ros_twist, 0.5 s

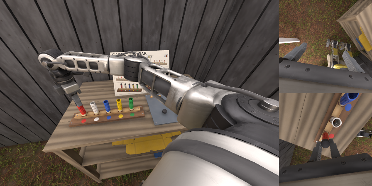R 549 -70 114, 0 0 -100, -100 -8 0, 24. L 340 331 319, 0 0 -100, 0 -100 0, 110. Base. Head -44 38. Camera 102 -60 433, 57 -54 -62, -69 -72 0

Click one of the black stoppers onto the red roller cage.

right_twist: {linear: {x: 0.000, y: 0.000, z: -0.025}, angular: {x: -0.01, y: 0.00, z: 0.07}}
right_gripper: {position: 0.000}
left_twist: {linear: {x: 0.000, y: 0.000, z: 0.000}, angular: {x: 0.00, y: 0.00, z: 0.00}}
left_gripper: {position: 0.110}
cmd_vel: {linear: {x: 0.000, y: 0.000}, angular: {z: 0.000}}
head: {pan: 0.00, tilt: 0.00}
